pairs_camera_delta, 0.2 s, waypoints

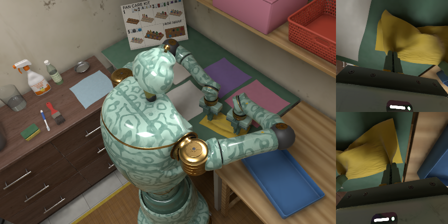R 344 97 1357, 8 66 74, 75 45 -48, 3. L 222 31 1433, 9 67 73, 76 43 -49, 2. Base. Camera 1237, -14 -60 -79

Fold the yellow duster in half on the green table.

R: position x=-3 y=+15 z=+9 rotation rx=+1.8 ry=+1.6 rz=-1.6 grip=+2 | L: position x=-4 y=+15 z=+9 rotation rx=+2.2 ry=+1.1 rz=-1.3 grip=-1 | base forward=+0 left=+0 turn_left=+0.0
